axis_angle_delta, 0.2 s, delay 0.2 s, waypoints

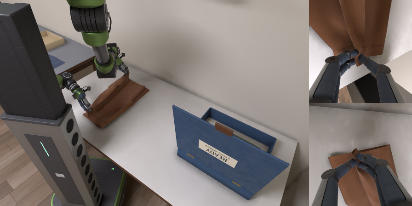R 619 -180 79, 3 -56 -83, -56 -70 45, 0, tips 0 -15 143, 12 -2 145, -12 -1 145. L 206 -40 58, -25 -47 -84, -49 -69 53, 0, tips 0 2 145, 12 -13 147, -12 -12 146. Base. Camera -652 -554 965, 73 9 -67, 14 -99 2

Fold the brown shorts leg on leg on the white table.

right position: 0.2 0.1 -0.5; rotation: -1.00 0.08 0.03 1.9; thumb: 0.0 1.6 -0.7; index: 0.0 -1.3 -0.7; middle: 0.0 -1.5 -0.8
left position: 0.1 0.2 -0.4; rotation: -0.63 0.78 0.02 1.4; thumb: 0.0 -2.3 -1.4; index: 0.0 2.0 -0.9; middle: 0.0 1.8 -0.8
base: 0.0 0.0 0.0
